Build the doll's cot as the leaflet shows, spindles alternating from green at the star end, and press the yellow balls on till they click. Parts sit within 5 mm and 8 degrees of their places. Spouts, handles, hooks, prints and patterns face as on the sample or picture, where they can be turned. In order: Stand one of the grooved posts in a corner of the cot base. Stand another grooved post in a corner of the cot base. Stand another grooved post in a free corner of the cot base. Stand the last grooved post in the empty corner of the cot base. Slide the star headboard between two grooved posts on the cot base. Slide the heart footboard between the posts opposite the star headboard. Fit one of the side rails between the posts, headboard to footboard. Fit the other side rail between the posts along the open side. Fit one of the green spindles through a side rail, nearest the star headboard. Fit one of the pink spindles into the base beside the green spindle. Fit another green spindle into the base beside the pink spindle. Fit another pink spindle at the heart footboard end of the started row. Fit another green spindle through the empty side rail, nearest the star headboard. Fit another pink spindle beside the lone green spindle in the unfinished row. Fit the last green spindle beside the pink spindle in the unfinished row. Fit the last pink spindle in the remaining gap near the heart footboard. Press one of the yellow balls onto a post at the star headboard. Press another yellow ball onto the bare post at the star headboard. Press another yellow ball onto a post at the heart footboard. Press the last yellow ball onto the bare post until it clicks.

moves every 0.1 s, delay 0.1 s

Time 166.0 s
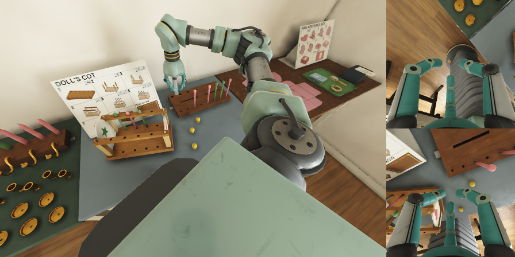C554 R483601384500600500591500458024t500480646i517510646m482510646e549548365 L379572223500600500483500599039t500527646i524486647m477486647e378538157 E454554

R548502530
R540504525
R531506519
R520508512
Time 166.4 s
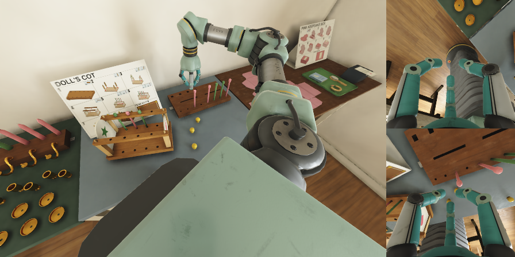C554 R499602394500600500591500459024t500480646i517510646m482510646e561548362 L379572223500600500483500599039t500527646i524486647m477486647e377538158 E454554

R512510507
R505507502
hold
R501499499
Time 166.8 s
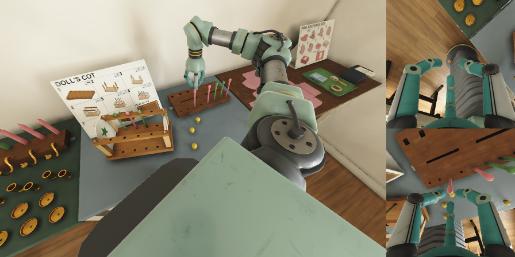C554 R503606397500600500591500459024t500480646i517510646m482510646e564550361 L379572223500600500483500599039t500527646i524486647m477486647e377538158 E454554

hold
L501499499
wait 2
R499499498
hold
R499498498
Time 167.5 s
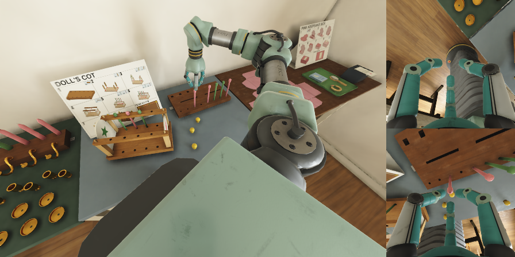C554 R503606397500600500591500458024t500480646i517510646m482510646e564550361 L379572223500600500483500599039t500527646i524486647m477486647e377538158 E454554

hold
hold
R500505499
R501510499
R501514499
